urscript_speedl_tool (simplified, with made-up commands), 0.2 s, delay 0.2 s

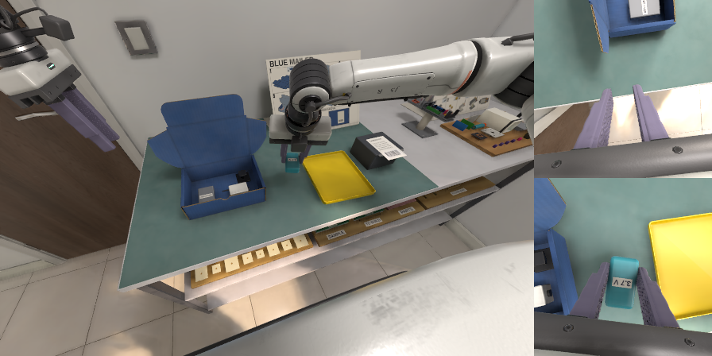R 75 358 393, 3 93 37, 100 0 -7, 40. L -372 256 342, 14 99 3, 30 -1 -95, 30. Base. Head -17 49. Camera 1325, 0 75 66, 100 0 0

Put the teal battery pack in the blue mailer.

right: speedl(in_tool([0.000, -0.230, 0.000, 0.13, -0.02, -0.40]), a=5)
right: rq_move(195)
left: speedl(in_tool([0.000, 0.000, 0.000, 0.00, 0.00, 0.00]), a=5)
left: rq_move(195)
set_base([0.000, 0.000, 0.00])
set_head([0.00, 0.00])
